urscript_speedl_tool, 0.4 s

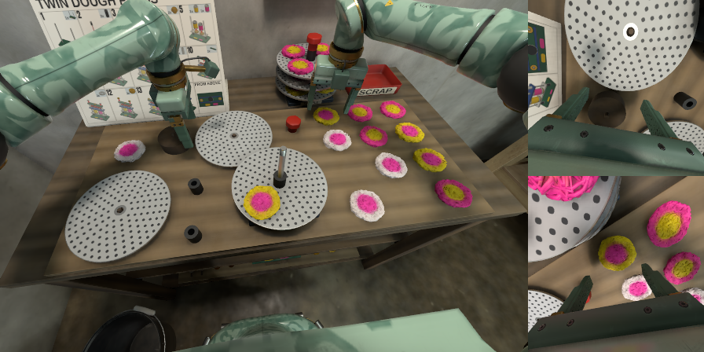R 174 361 468, -1 100 -2, 99 1 -15, 87. L -186 360 383, 0 100 0, 13 0 -99, 92. Base. Head -7 56. Camera 430, 0 83 56, 100 0 0

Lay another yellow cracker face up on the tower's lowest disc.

speedl(in_tool([0.035, 0.017, 0.010, -0.01, 0.02, -0.05]), a=5) # right
rq_move(53) # right
speedl(in_tool([0.000, 0.000, 0.000, 0.00, 0.00, 0.00]), a=5) # left
rq_move(43) # left
set_base([0.000, 0.000, 0.000])
set_head([0.00, 0.00])
